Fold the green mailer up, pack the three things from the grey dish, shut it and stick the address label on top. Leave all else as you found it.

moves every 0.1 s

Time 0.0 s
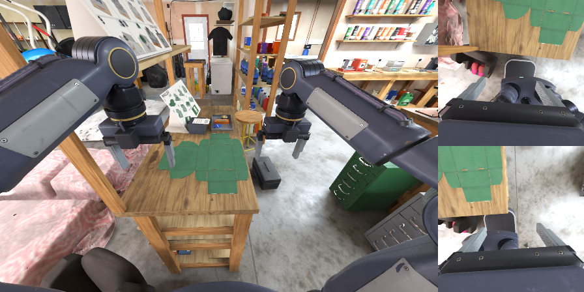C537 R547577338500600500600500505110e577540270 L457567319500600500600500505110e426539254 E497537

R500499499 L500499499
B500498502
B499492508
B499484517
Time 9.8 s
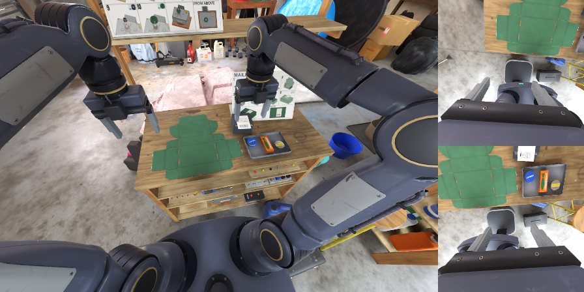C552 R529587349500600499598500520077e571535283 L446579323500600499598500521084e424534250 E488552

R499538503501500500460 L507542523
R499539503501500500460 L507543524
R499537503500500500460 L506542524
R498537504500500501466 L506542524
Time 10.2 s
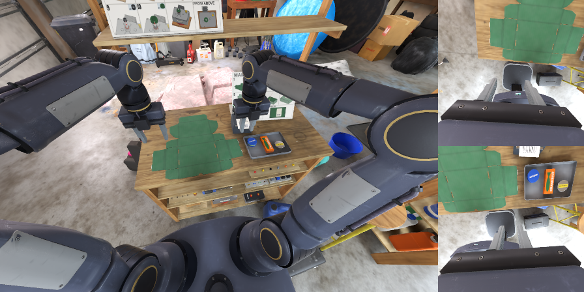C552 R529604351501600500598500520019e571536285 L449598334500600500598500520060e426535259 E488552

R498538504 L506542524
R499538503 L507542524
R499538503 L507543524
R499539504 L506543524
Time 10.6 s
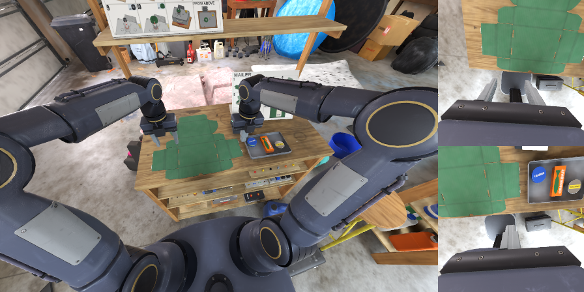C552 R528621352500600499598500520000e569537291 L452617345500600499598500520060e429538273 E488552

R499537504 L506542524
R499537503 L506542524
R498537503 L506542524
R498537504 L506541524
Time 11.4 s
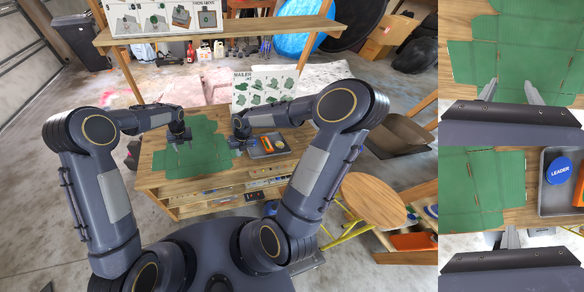C552 R527654356500600499598500520000e563545309 L457654366500600499598500520060e436555302 E488552

L500507504
hold
hold
hold
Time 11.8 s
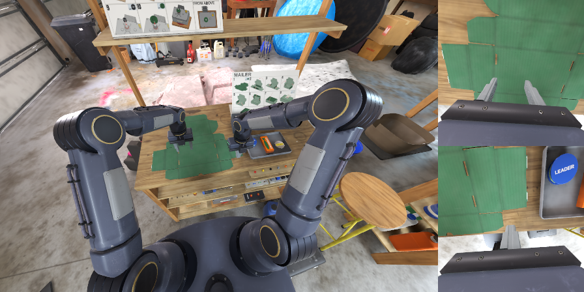C552 R527656356500600500598500520000e563545310 L457656367500600500598500521060e436556303 E488552

hold
R499499499
hold
L500498498
hold
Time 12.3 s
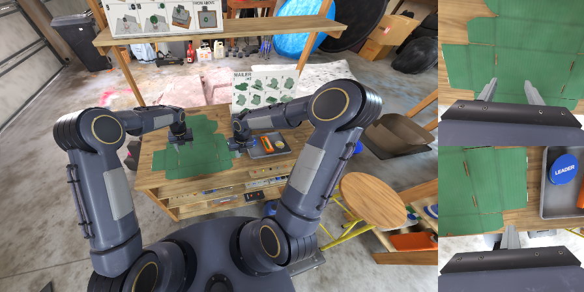C552 R527656356500600500598500520000e563545310 L457656367500600500598500520060e436556303 E488552

L500499499
hold
R500502499 L500506499
R500507499 L500516499
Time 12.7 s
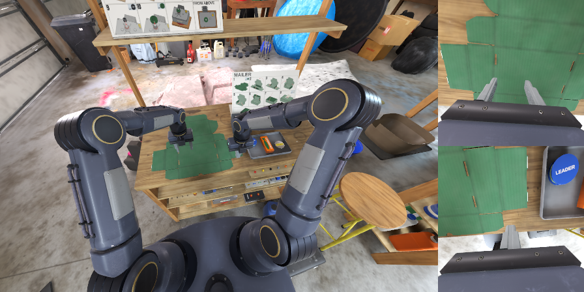C552 R527656357500600500598500520000e563545310 L457657367500600500598500520060e436557303 E488552

R500512498 L500524499
R500514499 L499526500
R500513499 L499523500
R499513498e499507510 L500518499
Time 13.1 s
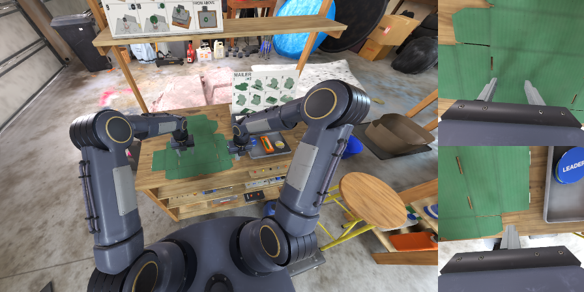C552 R527663356500600500598500520000e562547313 L457668367500600500598500520060e437561308 E488552

R500513498e499507510 L500515499
R500513498e497507509 L500514499
R499510499501501499500e496505507 L499513499
Re498503504 L499514499
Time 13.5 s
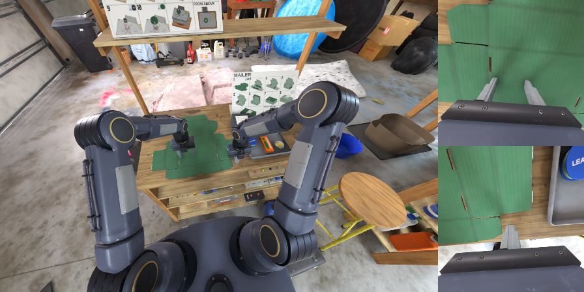C551 R526668357500600500598500520000e560550318 L457670368500600501598500520060e437563310 E488552

R499501501500500500500
hold
hold
R496503499
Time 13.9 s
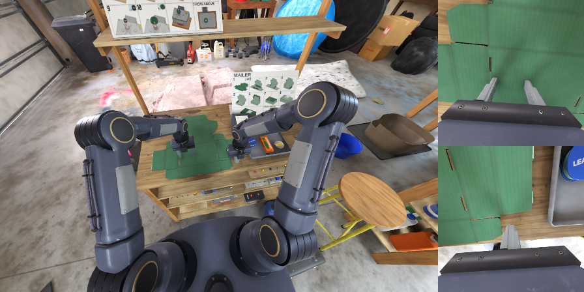C551 R526668357500600500598500520000e560551318 L457670368500600500598500520060e437563310 E488552

R492506499
R493506499
R496504500
R495502499
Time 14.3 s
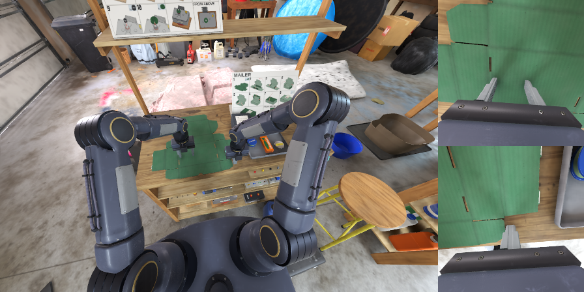C551 R524671356500600500598500520000e558552320 L457670368500600500598500520060e437563310 E488552

R492500499
R494498499
R495496499
R495494499
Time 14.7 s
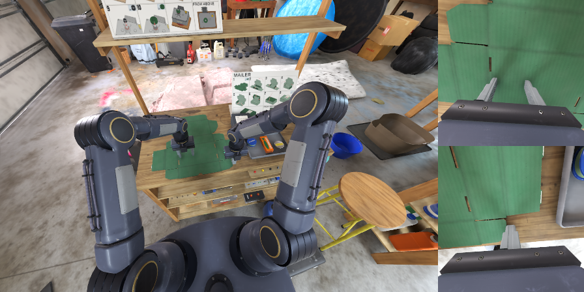C551 R523670356501600500598499520000e557552320 L457670368500600500598500520060e437563310 E488552

R495492499
R494490499
R493488499
R491486498
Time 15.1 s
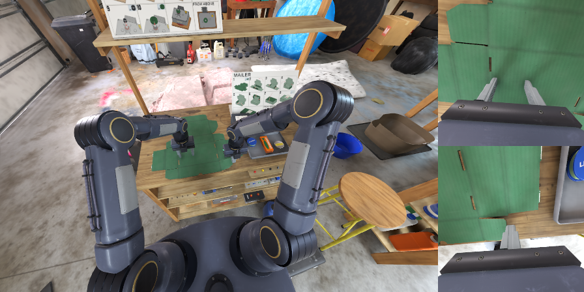C551 R522666356501600500598499520000e558550318 L457670368500600500598500520060e437563310 E488552

R489484498
R485482497
R481483497
R478486496
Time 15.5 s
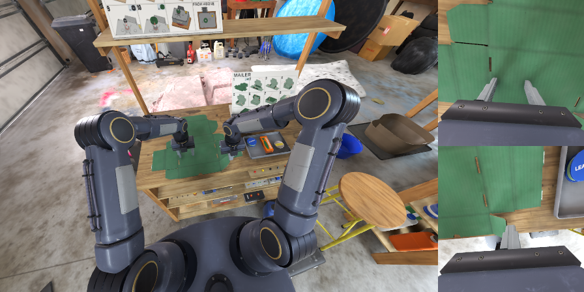C551 R517658355501600500598499520000e557547315 L457670368500600500598500520060e437563310 E488552

R475488495
R472492495
R471498495
R470505494
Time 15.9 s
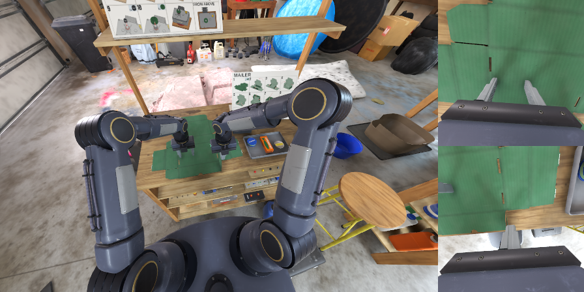C551 R506654353500600500598500520000e553546314 L457670369500600500598500520060e437563310 E488552

R473512495
R478521496
R483526497
R487523498
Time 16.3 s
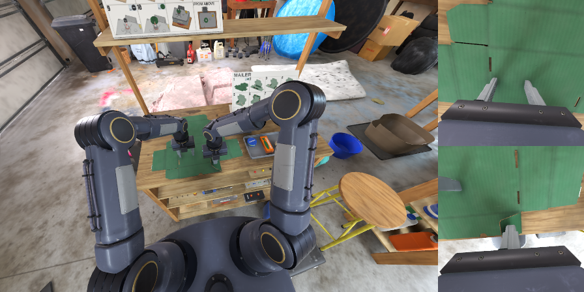C551 R497662351500600500598500520000e545550319 L457670368500600500598500520060e437563310 E488552

R492519499
R495516499
R497511503
R498500518
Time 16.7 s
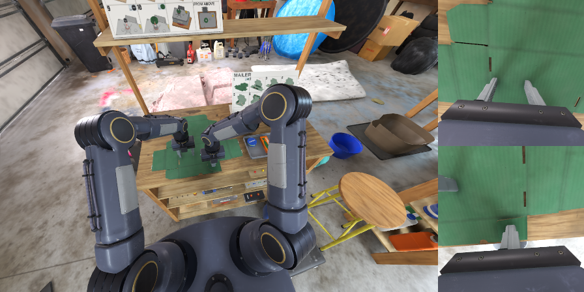C551 R495668351500600500598500520000e541553322 L457670368500600500598500520060e437563310 E488552

R500490535
R508490543
R517495542
R523498541
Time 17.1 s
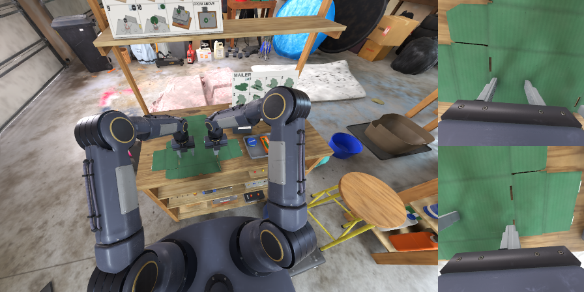C551 R500665370500600500598500520000e544557327 L457670368500600500598500520060e437563310 E488552

R524500540
R524501540
R523502541
R520503541
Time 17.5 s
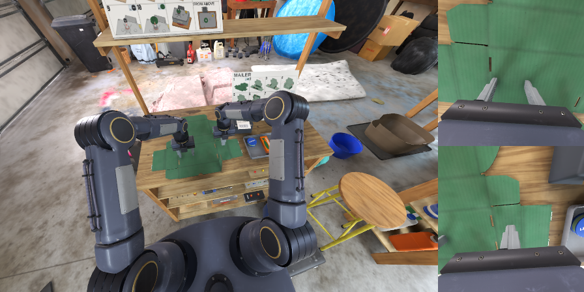C551 R510665387500600500598500520000e548564332 L457670368500600500598500520060e437563310 E488552

R518505543
R517506543
R516506540
R511503526
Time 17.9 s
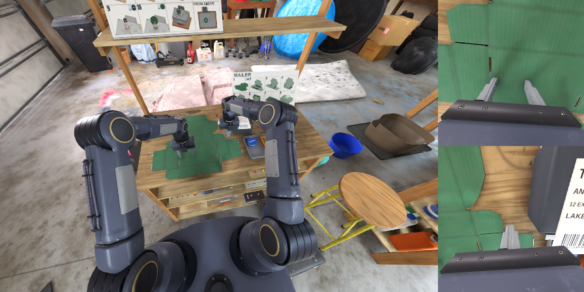C551 R517668404500600500598500520000e548576339 L457670368500600500598500520060e437563310 E488552

hold
hold
R499500499
hold
hold
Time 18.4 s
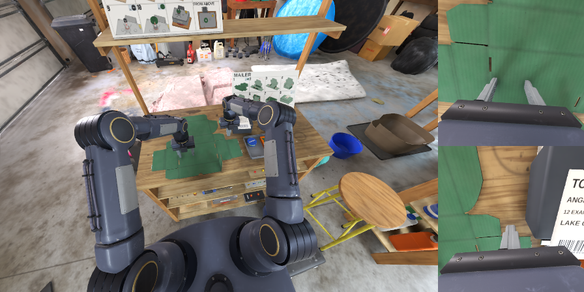C551 R517668405500600500598500520000e548578340 L457670368500600500598500520060e437563310 E488552

R495503499
R490507498
R491507498
R496505499
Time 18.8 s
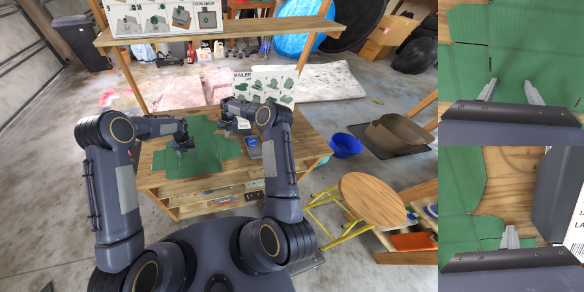C551 R514670404500600500598500520000e546579341 L457670368500600500598500520060e437563310 E488552

R495502499
R492500499
R493498499
R495497499500500501500
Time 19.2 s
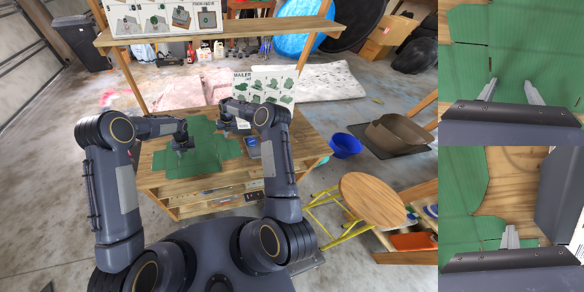C551 R513671404501600500598499520000e544579341 L457670368500600500598500520060e437563310 E488552

R495494499 L500514499500501500500
R495492499
R494489499e503497498
R493487498
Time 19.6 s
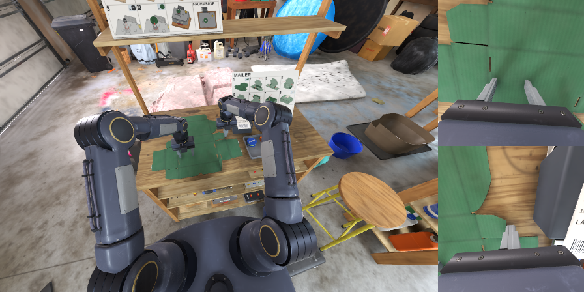C551 R512667404501600500598499520000e545578340 L457670368500600500598500520060e437563310 E488552

R491486498
R489484498
R485483497
R482484496
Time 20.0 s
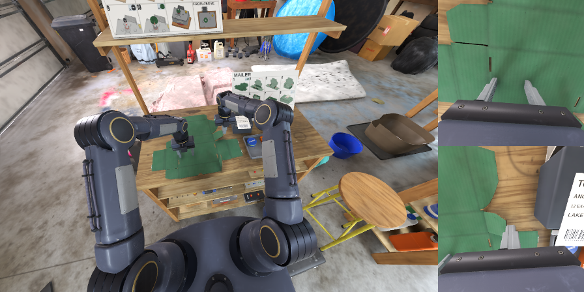C551 R510661404501600500598499520000e544575339 L457670368500600500598500520060e437563310 E488552

R478485495
R475489495
R472493494
R471498494
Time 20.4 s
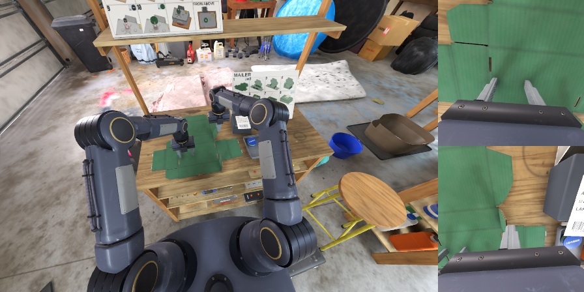C551 R502655402500600500598500519000e539573338 L457670368500600500598500520060e437563310 E488552

R471505494
R472512495
R477521496
R484527497
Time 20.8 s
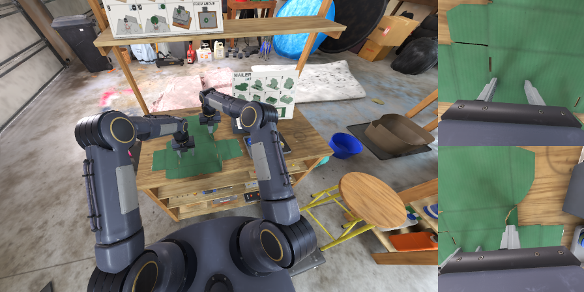C551 R488657400499600500598501520000e532576338 L457670369500600500598500520060e438563310 E488552

R492530499
R493523499
R495516499
R498511496
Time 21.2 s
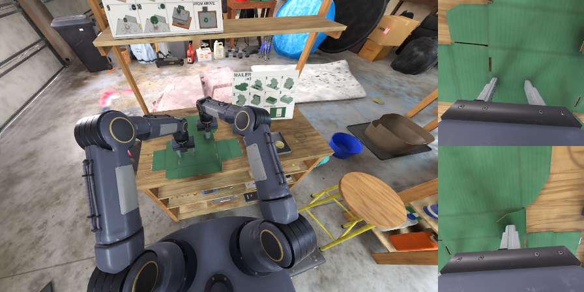C551 R486667399500600500598500520000e529581340 L457670368500600500598500520060e437563310 E488552

R506500482
R515490468
R529489468
R540495477
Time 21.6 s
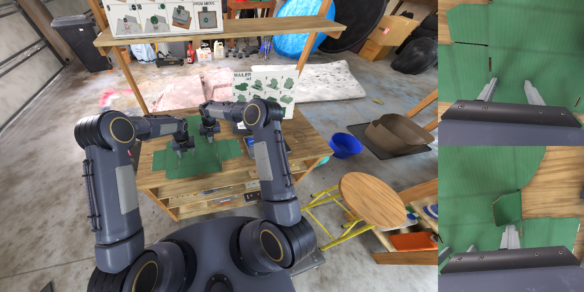C551 R492665389500600501598500520000e536570336 L457670368500600500598500520060e438563310 E488552

R546498484e536480490
R546499487
R548500491
R547499495
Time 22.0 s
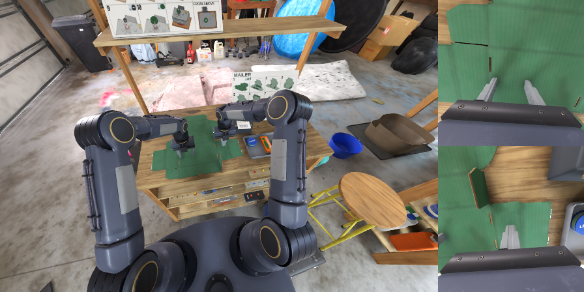C551 R512665383500600501598500520000e551562331 L457670368500600500598500520060e437563310 E488552

R549498500
R547499503
R542506503
R534512503
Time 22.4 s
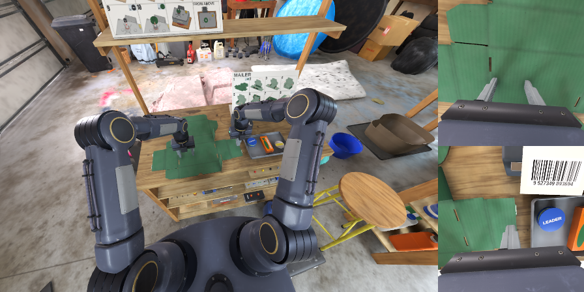C551 R532665384499600500598500520000e562560328 L457670368500600500598500520060e437563310 E488552

R519510502
R506504501
R500500500
hold
hold
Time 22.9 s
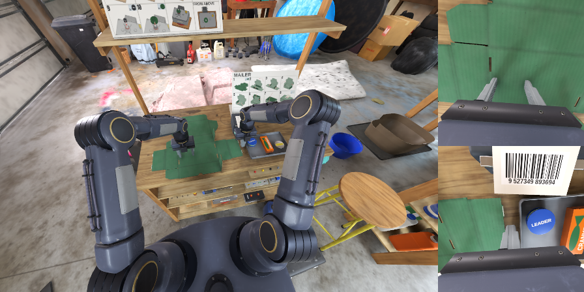C551 R537668384500600500598500520000e564562328 L457670368500600500598500520060e437563310 E488552

R499503500
R499506501
R498507501
R498505500
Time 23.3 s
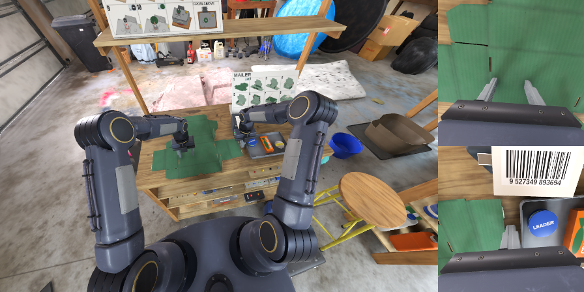C551 R536670384500600500598500520000e563563329 L457670368500600500598500520060e437563310 E488552

R495502499
R493500498
R495497499
R497494499
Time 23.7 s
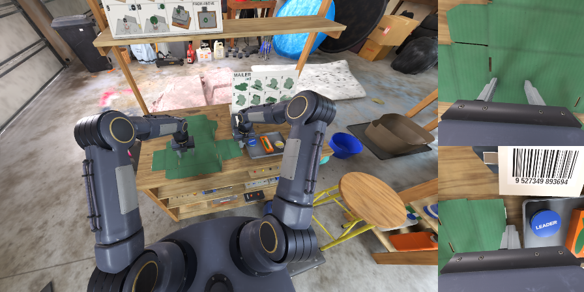C551 R535670384500600500598500520000e562563329 L457670368500600500598500520060e437563310 E488552

R496489499
R496485499
R494480498
R492475498
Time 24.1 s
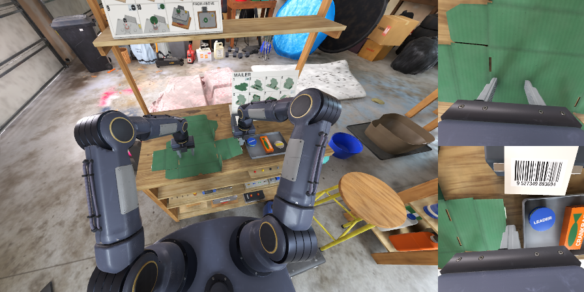C551 R534663384500600500598500520000e562560327 L457670368500600500598500520060e437563310 E488552

R489472497
R486471497
R483473497
R483474497
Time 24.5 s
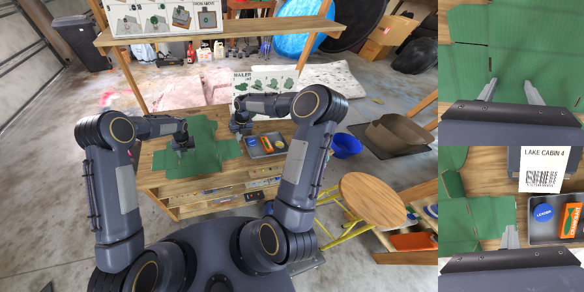C551 R528651383500600500598500520000e561555323 L457670368500600500598500520059e437563310 E488552

R481478496
R479480496e495495496
R478482496
R478484496 L499512499
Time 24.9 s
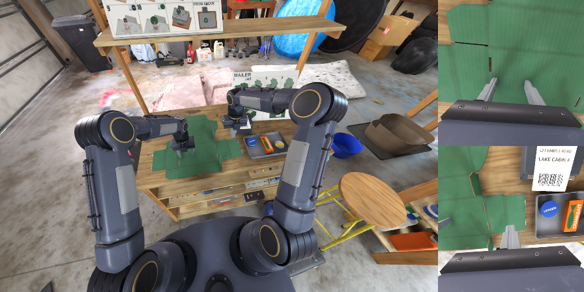C551 R519643381500600500598500520000e559553321 L457670368500600500598500520059e437563310 E488552

R474482494 L498500500
R471481494500500500540 L495487502500500500460
R462491492500500500540 L487479506501500500460
R456507488500500500540 L481479508501501500460
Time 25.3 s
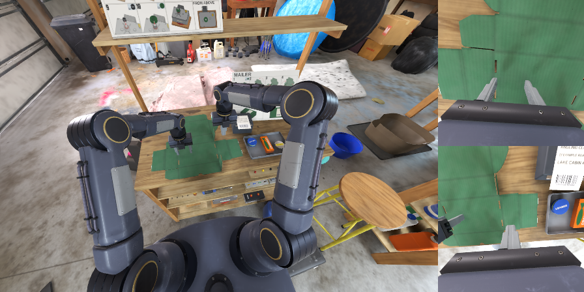C552 R506638377500600500598500520000e553551319 L454665369500600500598500520060e436561307 E488552

R452520488500500500540 L474487512
R455527490500500500540 L470495514500500500460
R467536493500500500540 L469500515500500500460
R480544495501500500528 L470500515
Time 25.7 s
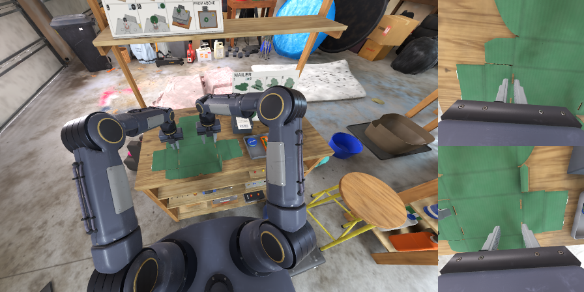C552 R489651374500600500598500520054e541556324 L441663376500600500598500520005e431564308 E488552

R491550497 L470500514
R498549498 L470502513
R501537499e496520514 L469505511
R501522499e499514510 L470509510
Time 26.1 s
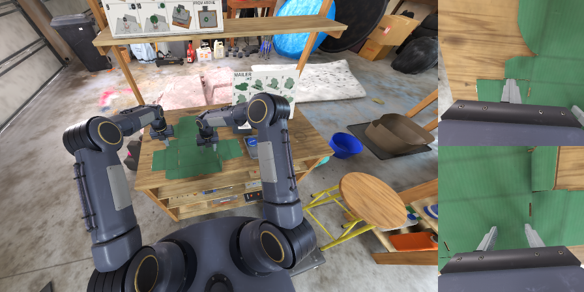C552 R488669373501600500598499520060e536564330 L428664381500600500598500520000e426569310 E488552

R501514499e498509507 L471511509
R500513499e497508506 L472510508
R501514499e497509505 L482507505
R501514499499500500500e497509504
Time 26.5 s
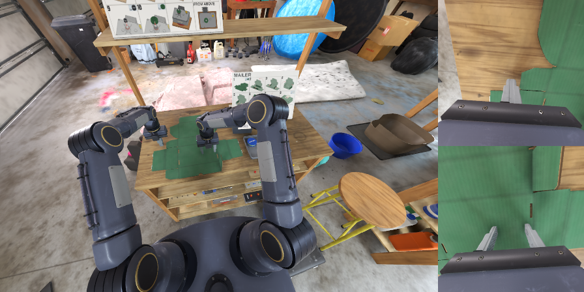C551 R488670375500600501598500520060e536566333 L418668385500600500598500520000e421576314 E488552

hold
hold
L500500500
hold
hold
L500500500
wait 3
